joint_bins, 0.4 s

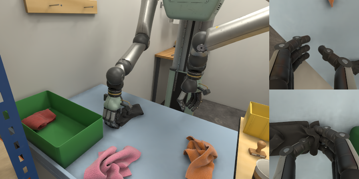R joints 18 -4 -14 64 1 -79 12, 558 -118 18, 5 0 -100, 100 3 5, 3, tips 0 -7 141, 23 7 144, 0 14 146, -23 7 145. L joints 71 35 -115 113 -62 -29 -52, 350 154 109, 0 0 -100, 80 -60 0, 18, tips 0 18 145, 23 -17 147, 0 -17 146, -23 -17 147. Torso joints 940. Base. Camera 1044 293 506, -76 -48 -44, -55 83 5

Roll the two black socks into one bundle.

116 131 126 154 130 123 130 0 128 128 128 128 128 128 128 128 128 128 128 128 128 128 128 128 128 128 128 36 128 128 128 128 128 128 128 128 128 128 128 128 128 128 128 128
